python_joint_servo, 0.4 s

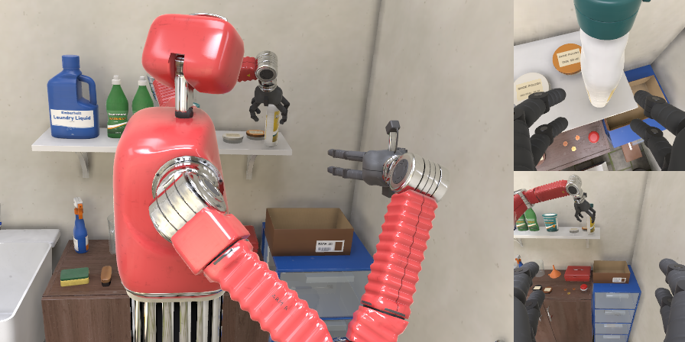R joints 46 33 -14 122 109 -73 68, 394 -57 618, 0 98 -20, 100 1 4, 126, tips 18 -74 147, 18 74 147, -18 74 147, -18 -74 147. L joints 63 109 -46 119 -110 97 -9, 308 663 534, 19 56 -81, 95 -32 1, 74, tips 18 45 146, 18 -45 147, -18 -45 147, -18 45 147. Torso joints 702. Camera 17 -980 933, 15 93 -34, 99 -13 6
right.servo_j([0.806, 0.577, -0.249, 2.132, 1.902, -1.280, 1.179])
right.gripper.move(0.126)
right.move_thumb(0.018, -0.074, 0.147)
right.move_index(0.018, 0.074, 0.147)
right.move_middle(-0.018, 0.074, 0.147)
right.move_ring(-0.018, -0.074, 0.147)
left.servo_j([1.105, 1.900, -0.808, 2.076, -1.920, 1.692, -0.165])
left.gripper.move(0.074)
left.move_thumb(0.018, 0.045, 0.146)
left.move_index(0.018, -0.045, 0.147)
left.move_middle(-0.018, -0.045, 0.147)
left.move_ring(-0.018, 0.045, 0.147)
torso.move(0.702)

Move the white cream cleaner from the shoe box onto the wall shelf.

left.servo_j([1.125, 1.907, -0.764, 2.259, -1.854, 1.798, -0.014])
left.move_index(0.018, -0.044, 0.147)
left.move_middle(-0.018, -0.044, 0.147)
